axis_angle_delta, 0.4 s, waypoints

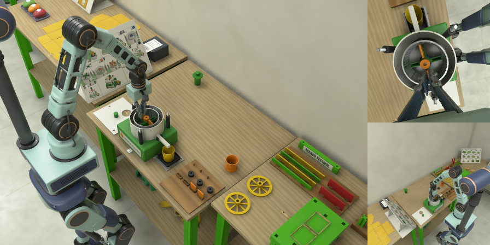R 411 36 933, 0 0 -100, -100 0 0, 4. Base. Camera -288 -1111 2264, 44 53 -72, 77 -64 0

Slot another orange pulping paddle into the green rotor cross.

position: 0.1 0.0 0.0; rotation: -0.51 0.69 -0.51 0.8; gripper: 1.4
base: -0.1 0.0 0.0
